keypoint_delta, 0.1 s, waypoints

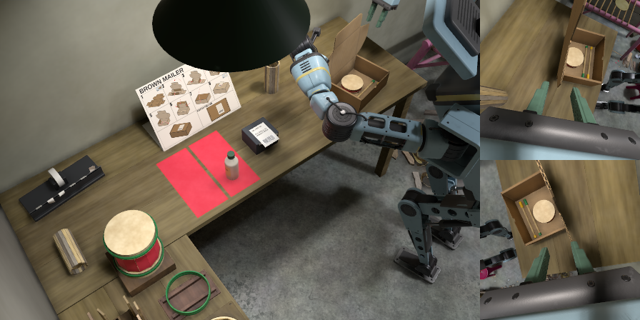R 488 1301 1620, -25 94 -22, -60 3 80, 40. L 255 1317 1395, 40 81 44, 75 -1 -66, 40. Base. Camera 1531, -2 81 59, 100 3 0

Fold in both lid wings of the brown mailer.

R484494528516500495500500481 L501500500499501499499501498 B500500500
